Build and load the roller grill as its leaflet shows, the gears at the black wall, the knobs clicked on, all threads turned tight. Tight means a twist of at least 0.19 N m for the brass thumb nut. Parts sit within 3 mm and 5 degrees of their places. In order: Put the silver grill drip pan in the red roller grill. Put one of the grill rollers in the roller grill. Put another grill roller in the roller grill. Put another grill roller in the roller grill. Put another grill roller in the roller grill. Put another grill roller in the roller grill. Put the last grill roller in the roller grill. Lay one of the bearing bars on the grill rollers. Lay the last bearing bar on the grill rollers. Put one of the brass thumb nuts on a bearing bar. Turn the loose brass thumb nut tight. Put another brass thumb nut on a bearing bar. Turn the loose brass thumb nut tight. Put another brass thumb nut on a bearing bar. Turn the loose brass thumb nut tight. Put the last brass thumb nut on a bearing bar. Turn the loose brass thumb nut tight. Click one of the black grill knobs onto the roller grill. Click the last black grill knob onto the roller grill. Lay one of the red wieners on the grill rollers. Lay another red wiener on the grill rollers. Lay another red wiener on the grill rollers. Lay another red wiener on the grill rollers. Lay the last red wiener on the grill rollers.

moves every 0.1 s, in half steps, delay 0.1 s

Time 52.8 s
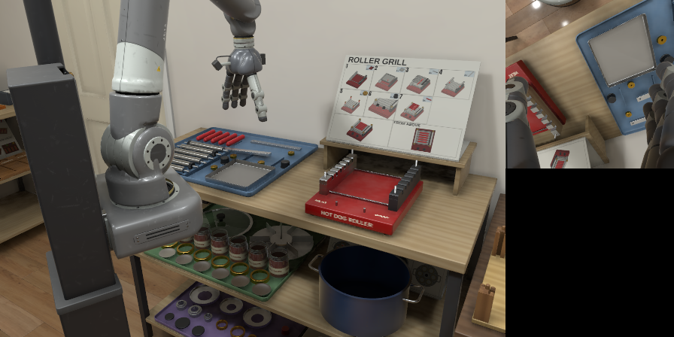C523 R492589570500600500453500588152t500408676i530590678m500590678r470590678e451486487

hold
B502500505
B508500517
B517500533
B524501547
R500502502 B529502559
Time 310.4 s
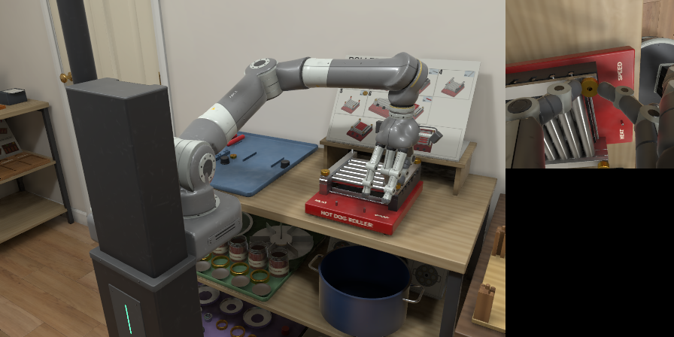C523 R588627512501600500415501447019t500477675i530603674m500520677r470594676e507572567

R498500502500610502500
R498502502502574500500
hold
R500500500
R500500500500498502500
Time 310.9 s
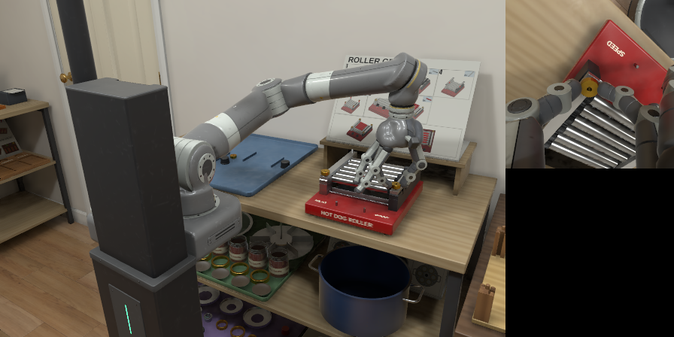C523 R588627512501600500400501500019t500477675i530603674m500520677r470594676e510582568

hold
Rt500510497m500485495
R498500502500498500500t500504499i500502499m500494498
R500500502500496500500t500499500i500501500m500501500
R500500502500486500500t500498500m500502500
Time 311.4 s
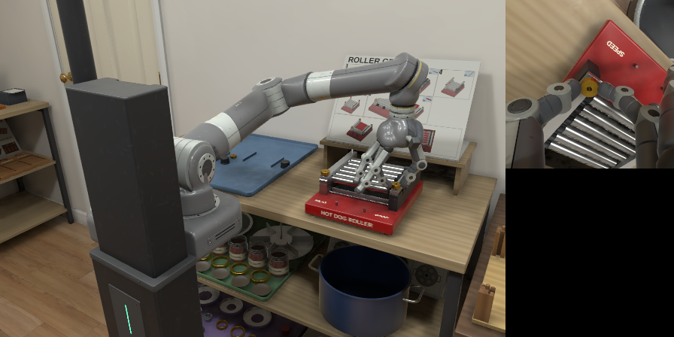C523 R588627512500600500400500499020t500477676i530603674m500520677r470594676e510582568

R500502502500472500500t500497500m500503500e496492501
R500500500500440500500i500499500
R500500498500406500500t500498500i500503498r500506497
R500498498500390500500t500498500i500511493m500501500r500515492
R500498498500386498500i500510494m500501500r500515492e478426484
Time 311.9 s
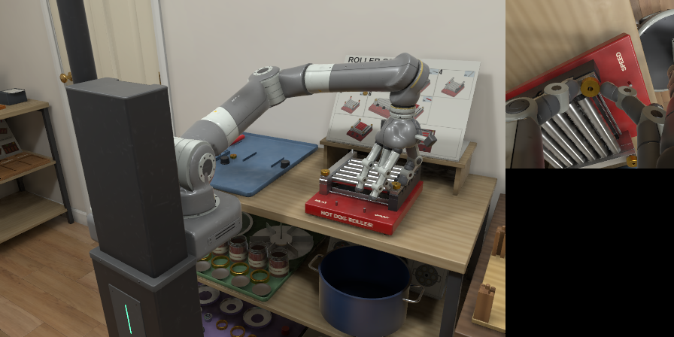C523 R588627512500600500416500446027t500474676i530604673m500524677r470597675e508574567

R502500500500386498500i500511492r500514492
R500500500500386500500i500509493m500501500r500513491e480430476
R500498500500386500500i500510492r500512491
R502498500500386498500r500509493
R500498500500386498500i500505496r500506495e483434461
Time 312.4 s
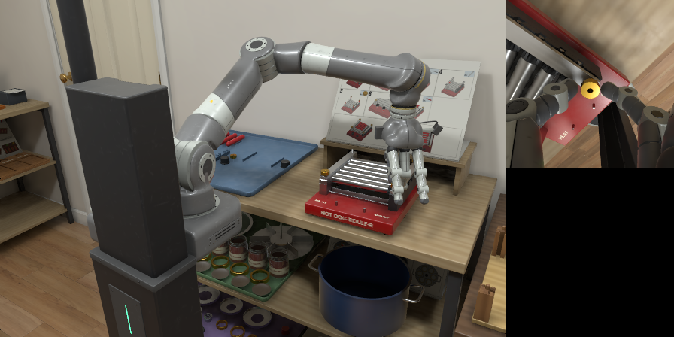C523 R589627512500600501511501401029t500473676i530619662m500525678r470619662e503553560

R500498500500386498500i500504496r500504497
R500500500498388498500m500501500
R500498500498388500500i500503497r500502498e492444451
R500498502500386500500i500505496
R500500502500386500500e495452446
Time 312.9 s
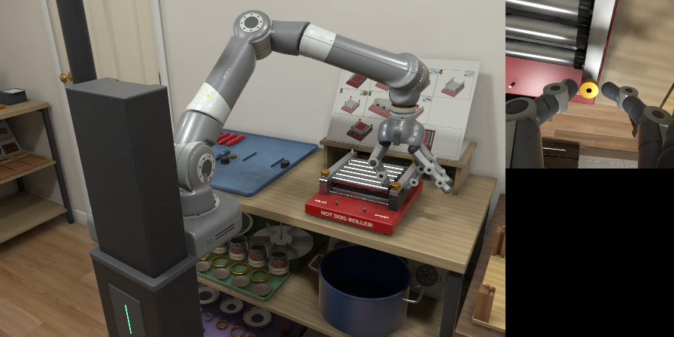C523 R589627512500600500593500465030t500473676i530621661m500525678r470624658e499535547

R500500500500388500500i500504497
R500500500500388500500i500501499
R500498500500386500500e497468449
R498498500500386498500
R498500502500386500500
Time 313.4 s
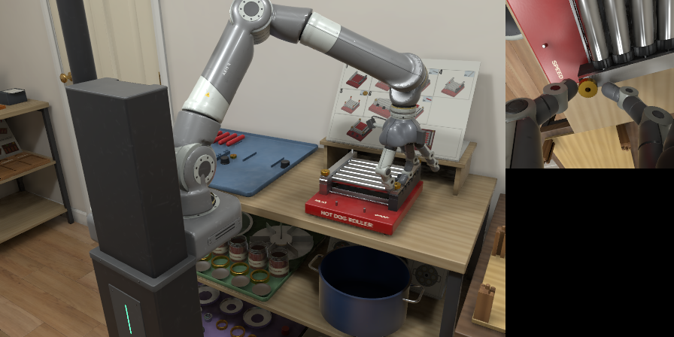C523 R589627512500600500574500567030t500472676i530624658m500526678r470625657e498524532

R500500500500388500500i500502498e501482459
R500498498500390500500
R498498500500390500500
R500500500500392500500
R500500500500394500500e502490473
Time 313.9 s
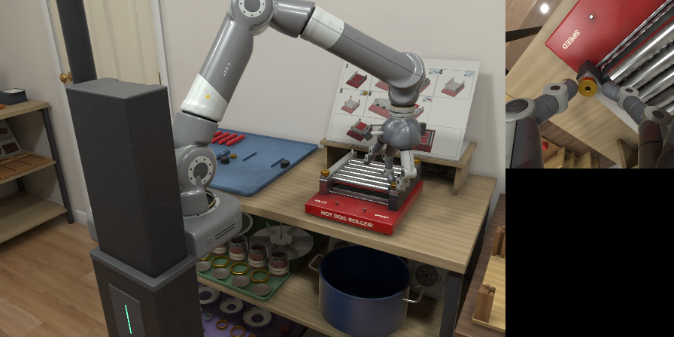C523 R588627512500600500466500594030t500472676i530623659m500526678r470625657e499517518

R498500500500420500500
R498500500500466500500
R500500500500494500500
hold
Rt500501500i500502498
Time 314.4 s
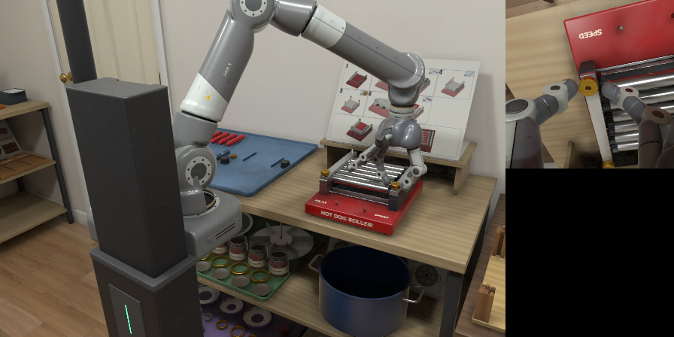C523 R588627512500600500434500575030t500472676i530623659m500526678r470625657e498516515

R500500498500502500500t500505500m500496500
R500500498500504500500
R500500498500512500500
R498500498500524500500t500501500m500499500
R498500500500552500500t500507498i500501499m500491497r500496503
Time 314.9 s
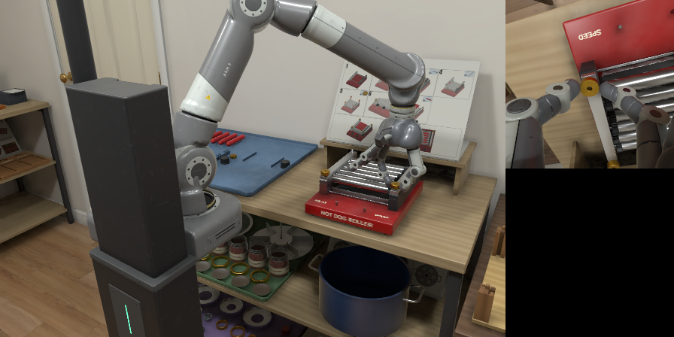C523 R588627512500600500440500580024t500476676i530622659m500523678r470625657e499516516

R500500502500584500500t500512495i500497503m500482493r500493506
R500500502500602500500t500518492i500493506m500475489r500493506e499512535
R500500502500608500500t500518492i500491507m500476489r500492506
R500500502500610500500t500518493i500491506m500476490r500492506
R500498502500612500500i500493505r500492506e497520544
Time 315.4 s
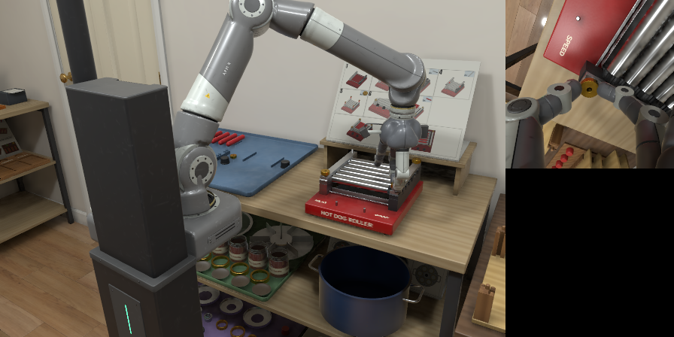C523 R588627512500600500522500598018t500478675i530614666m500519676r470616664e498519522

R502498502500614500500t500518493i500493504m500475490r500492505
R502498500500614500500i500492505r500492505e498526549
R502498500500614500500m500476490r500492505
R502500500500614500500t500517494i500494504m500478491r500492505e501534555
R500500500500614500500t500516494i500496502m500479492r500492504
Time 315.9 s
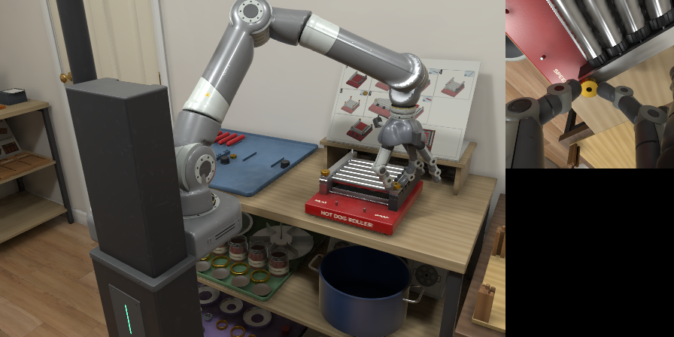C523 R588627512500600500597500525018t500477675i530604673m500519677r470604672e498525535

R500500500500612500500t500515494m500481492r500494503e504546556
R500500500500612500500t500515495i500499500m500482493r500495502
R500500500500614500500t500514495i500498501m500483493r500496502
R500500498500616500500t500513495i500497501e512562555
R500500498500614500500m500484494
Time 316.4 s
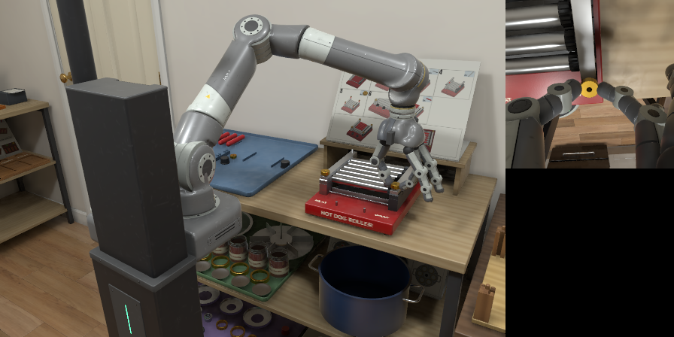C523 R588627512500600500566500425019t500478675i530600675m500519677r470596676e500538550

R500500498500614502500t500512496e516570546
R500500498500614502500i500497501m500485495
R500500498500614500500
R500500498500614500500e519576531
R500500498500614500500t500511496m500486495
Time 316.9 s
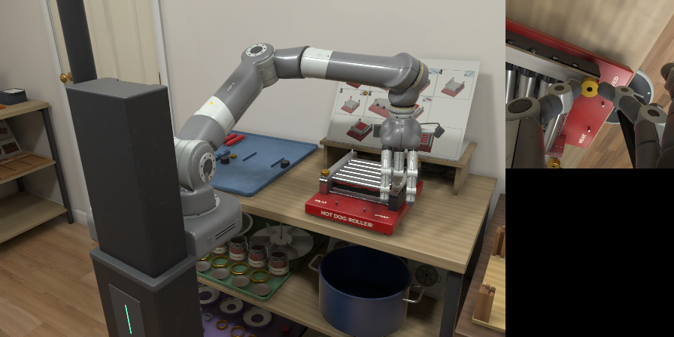C523 R588627512501600500463500407019t500478676i530595676m500520677r470594677e503557563

R500500498500614502500t500510496m500487495
R498500498502614500500t500509497m500488496e521574514
R498500498502614500500
R498500500500592502500m500489496
R500500500500546502500t500509497
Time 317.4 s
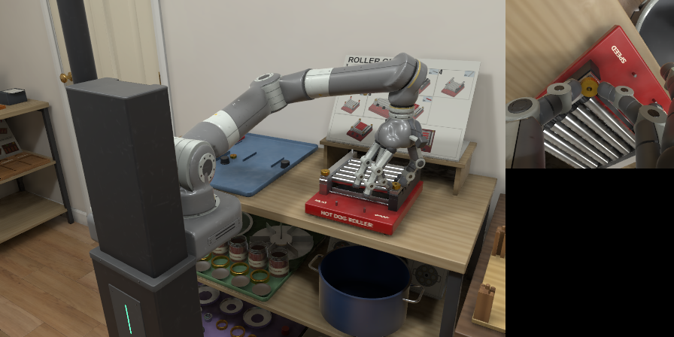C523 R588627512501600500401500489019t500477676i530595676m500520677r470594677e509579568

Rt500508497m500490496
hold
Rm500491497
Rt500504499m500495499
R498500498500496500500t500501500m500499500
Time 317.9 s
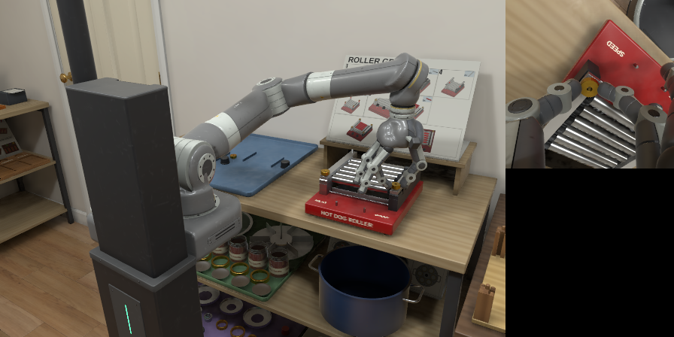C523 R588627512500600500400500500019t500477676i530595676m500520677r470594677e511582568

R498500498500490500500t500499500m500501500
R500500500500480500500t500497500m500503500
R500500500500456500500t500497500m500503500
R500500498500418500500e485454497
R500498498500394500500
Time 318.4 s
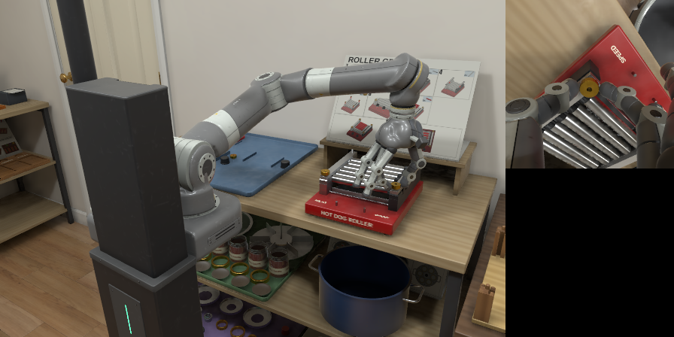C523 R588627512500600500404500473026t500474676i530595676m500523678r470594677e509578568

R500500500500388500500
R500500500500386498500i500509496m500501500r500509496e477426480
R500498500500386498500i500515492r500516491
R500498500500386500500i500515492r500515491e484430471
R502498500500386500500i500512493m500501500r500512493
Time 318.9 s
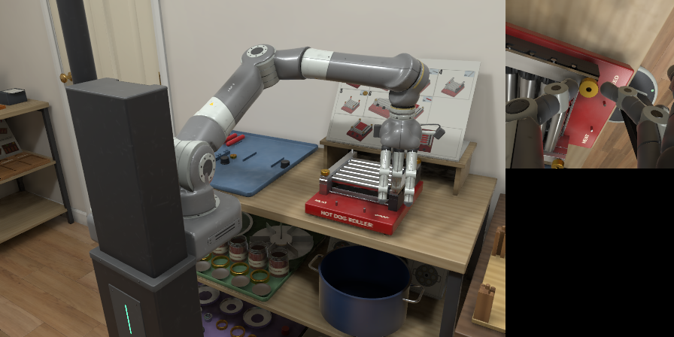C523 R588627511500600500480500402028t500473676i530605671m500524678r470605671e504558563

R502500500500386498500i500512492r500512492
R500498500500386498500i500511491r500511492
R500498500500386500500i500509493e488440453
R500498500500388500500i500506495r500505496
R500500502500388500500i500504497m500501500r500505496
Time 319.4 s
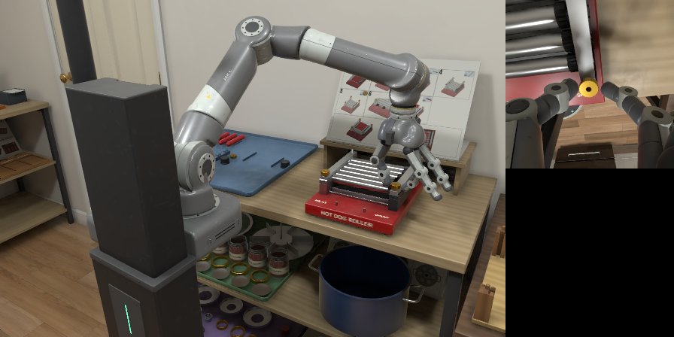C523 R589627511500600501578501438029t500473676i530622660m500525678r470619662e500539551

R500498500500386498500r500505496e493452446
R500498500500386498500i500502498
R498500502498386500500
R500500500498388500500e499466449
R500500500500388500500i500502498
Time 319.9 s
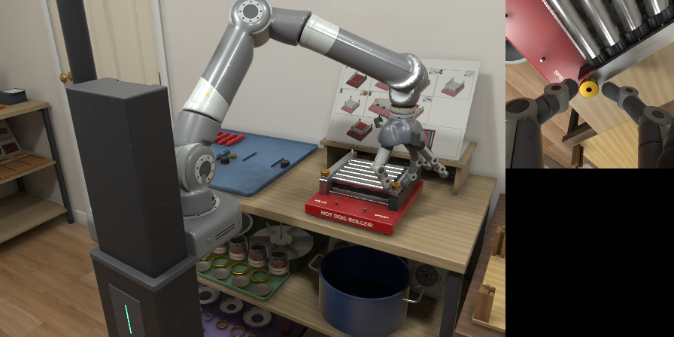C523 R588627512500600500591500542029t500473676i530623659m500526678r470624657e498526535

R498500502500386500500e500476453
R498498500500386500500i500503497
R498498500500388500500
R500498500500390500500e501486465
R500500500500392500500
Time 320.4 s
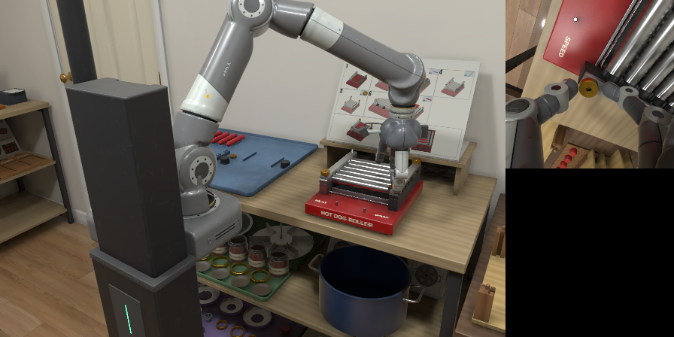C523 R588627512500600500505500600029t500473676i530622659m500526678r470624657e498519522

R498500500500392500500
R498500498500406500500
R500500500500448500500
hold
R500500502
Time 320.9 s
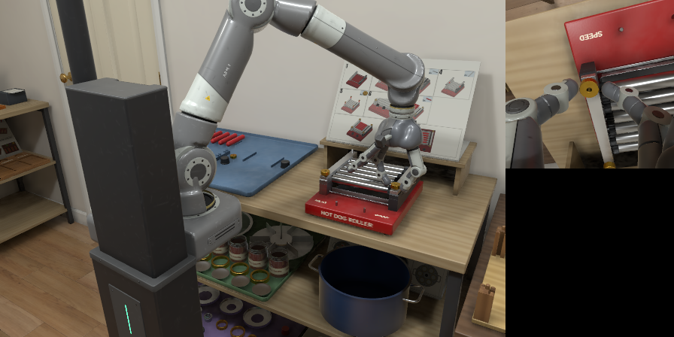C523 R588627512500600500434500575030t500473676i530622659m500526678r470624657e498516514

hold
Rt500505499i500502498m500496500
R500498500502502500500
R500498500502508500500m500496500
R500498500500520500500t500502500m500499500
